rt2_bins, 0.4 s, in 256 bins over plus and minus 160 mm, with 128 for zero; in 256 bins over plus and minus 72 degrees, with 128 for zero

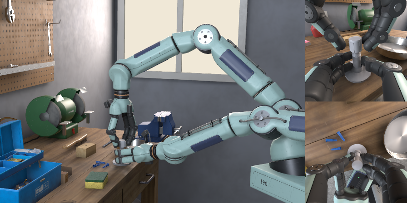R 488 -682 93, 0 0 -100, -92 -38 0, 34, tips 0 -29 177, 15 27 178, -15 28 178. L 484 -674 38, 30 -92 -26, -95 -31 0, 15, tips 0 21 177, 15 -15 177, -15 -19 177. Camera 1317 1010 573, -49 -86 -17, -87 50 2

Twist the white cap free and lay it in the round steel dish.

0 128 127 128 128 128 64 215 128 133 127 128 124 128 128 125 128 128 128 128 128 128 128 254 128 128 128 128 128 128 128 128 128
